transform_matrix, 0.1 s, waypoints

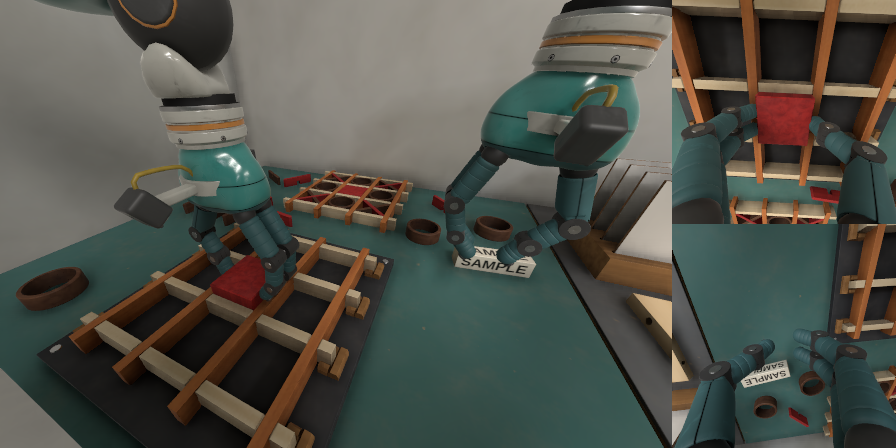R 419 -103 920, 2 9 -100, 25 96 9, 20, tips 0 -19 145, 12 18 147, -12 18 147. L 388 152 871, 0 -3 -100, 25 97 -3, 52, tips 0 35 145, 12 -35 146, -12 -35 146. Base. Head 10 30. Camera 197 15 1059, 85 15 -50, 17 -99 0
right matrix: -0.969 0.248 0.021 0.419 0.249 0.964 0.090 -0.103 0.002 0.093 -0.996 0.920; gripper: 0.020; thumb: 0.000 -0.019 0.145; index: 0.012 0.018 0.147; middle: -0.012 0.018 0.147
left matrix: -0.967 0.253 -0.003 0.388 0.253 0.967 -0.029 0.152 -0.005 -0.029 -1.000 0.871; gripper: 0.052; thumb: 0.000 0.035 0.145; index: 0.012 -0.035 0.146; middle: -0.012 -0.035 0.146
base: 0.000 0.000 0.000
head: 0.170 0.525

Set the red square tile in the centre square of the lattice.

right matrix: -0.970 0.241 0.022 0.419 0.241 0.967 0.087 -0.103 0.000 0.090 -0.996 0.920; gripper: 0.019
left matrix: -0.968 0.252 0.003 0.388 0.252 0.968 -0.020 0.152 -0.008 -0.019 -1.000 0.871; gripper: 0.053; thumb: 0.000 0.036 0.145; index: 0.012 -0.036 0.146; middle: -0.012 -0.036 0.147
head: 0.171 0.517
